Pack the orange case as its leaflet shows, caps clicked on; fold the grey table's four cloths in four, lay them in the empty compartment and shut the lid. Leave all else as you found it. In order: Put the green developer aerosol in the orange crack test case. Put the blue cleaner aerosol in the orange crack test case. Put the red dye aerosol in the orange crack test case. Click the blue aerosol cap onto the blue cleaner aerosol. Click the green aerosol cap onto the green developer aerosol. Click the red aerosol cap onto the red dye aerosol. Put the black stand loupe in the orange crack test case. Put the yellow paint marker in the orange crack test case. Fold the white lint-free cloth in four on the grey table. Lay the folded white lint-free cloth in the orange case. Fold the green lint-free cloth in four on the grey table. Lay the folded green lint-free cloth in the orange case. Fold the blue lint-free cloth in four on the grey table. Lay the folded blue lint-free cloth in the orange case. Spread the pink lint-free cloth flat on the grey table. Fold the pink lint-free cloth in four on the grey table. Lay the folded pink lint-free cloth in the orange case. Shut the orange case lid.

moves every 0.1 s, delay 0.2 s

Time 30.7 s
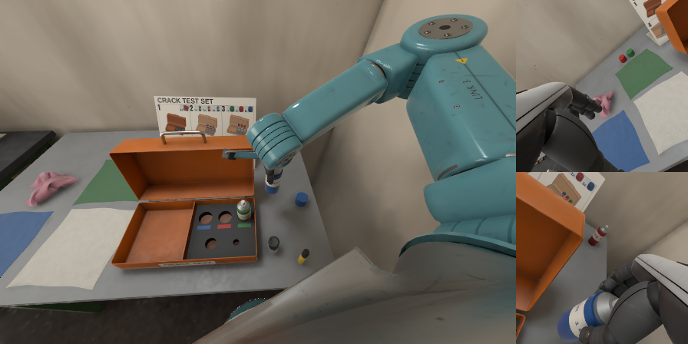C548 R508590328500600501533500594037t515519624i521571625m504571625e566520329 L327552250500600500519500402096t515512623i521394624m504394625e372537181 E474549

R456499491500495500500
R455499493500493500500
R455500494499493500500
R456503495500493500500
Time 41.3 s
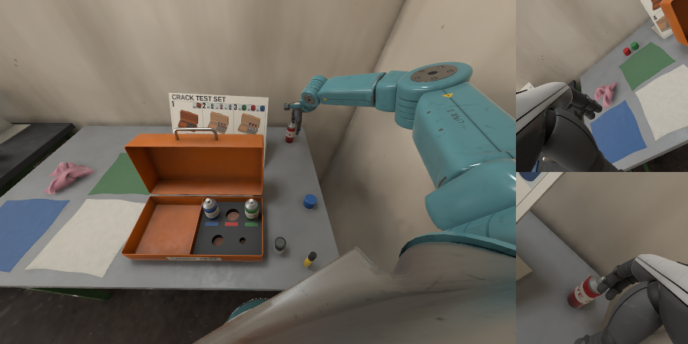C548 R541606411500600500501500600066t515506625i521587625m504587625e578535327 L327552250500600500519500402096t515512623i521394624m504394625e372537182 E474549

R529500493499505500500 B500500521
R531500492500504500500 B500500522
R532500491500504500500 B500500523
R532500490500505500500 B500500523
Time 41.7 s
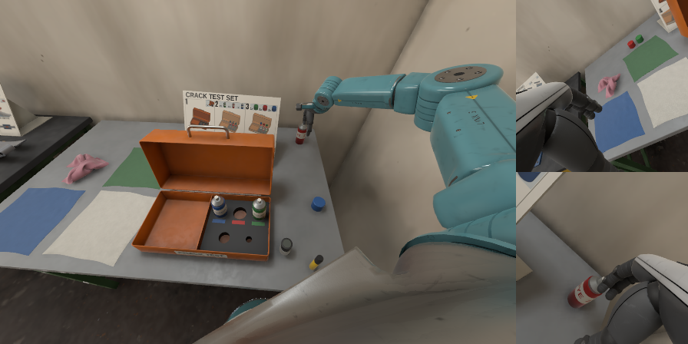C548 R553606409500600500508500600066t515506625i521587625m504587625e586535324 L327552250500600500519500402096t515512623i521394624m504394625e372537182 E474549

R532500490500505500500 B500500523
R532500490500505500500 B500500524
R531500490500505500500 B500500524
R530500489500505500500 B500500523
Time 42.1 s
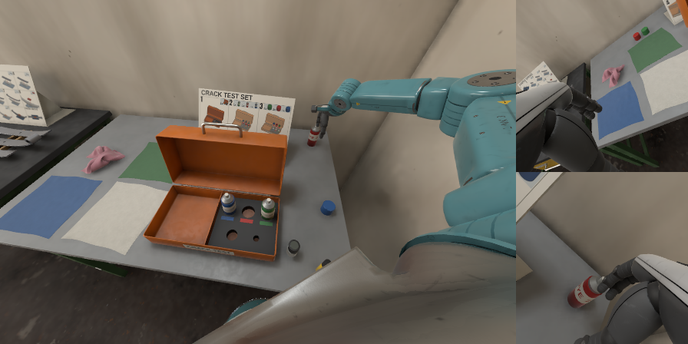C548 R567606404500600500515500599066t515506625i521587625m504587625e596535318 L327552250500600500519500402096t515512623i521394624m504394625e372537182 E474549

R530500488500505500500 B500500522
R528500488499504500500 B500500521
R526500489499504500500 B500500520
R525500490500504500500 B500500519
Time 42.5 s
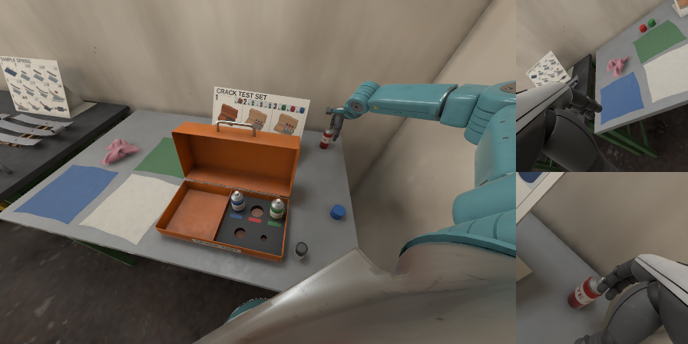C548 R579606400500600500522500598066t515506625i521587625m504587625e604535312 L327552250500600500519500402096t515512623i521394624m504394625e372537182 E474549

R523500490500504500500 B500500517
R521500490500503500500 B500500516
R519501490500503500500 B500500515
R516501491500503500500 B500500513
